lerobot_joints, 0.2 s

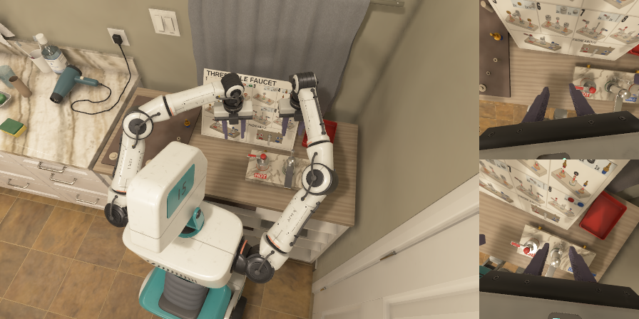R joints 129 19 -115 53 126 -104 6, 546 -197 197, 1 1 -100, 40 -92 0, 50. L joints 140 0 -121 63 -34 94 -107, 457 3 196, 0 0 -100, 40 -92 0, 50. Torso joints 186. Base. Camera -134 -253 1115, 47 19 -86, 36 -93 -1
{"right_j1.pos": 129.3, "right_j2.pos": 19.3, "right_j3.pos": -115.5, "right_j4.pos": 52.8, "right_j5.pos": 125.6, "right_j6.pos": -103.8, "right_j7.pos": 6.1, "right_grip.pos": 39, "left_j1.pos": 140.0, "left_j2.pos": 0.0, "left_j3.pos": -120.6, "left_j4.pos": 62.7, "left_j5.pos": -33.7, "left_j6.pos": 93.6, "left_j7.pos": -106.6, "left_grip.pos": 39, "t1.pos": 185.6, "forward.pos": 0.0, "left.pos": 0.0, "turn_left.pos": 0.0}

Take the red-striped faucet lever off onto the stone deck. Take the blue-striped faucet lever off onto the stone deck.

{"right_j1.pos": 129.2, "right_j2.pos": 19.2, "right_j3.pos": -115.5, "right_j4.pos": 52.7, "right_j5.pos": 125.6, "right_j6.pos": -103.9, "right_j7.pos": 6.0, "right_grip.pos": 39, "left_j1.pos": 140.0, "left_j2.pos": 0.1, "left_j3.pos": -120.6, "left_j4.pos": 62.7, "left_j5.pos": -33.7, "left_j6.pos": 93.6, "left_j7.pos": -106.6, "left_grip.pos": 39, "t1.pos": 185.6, "forward.pos": 1.5, "left.pos": 0.0, "turn_left.pos": -1.2}
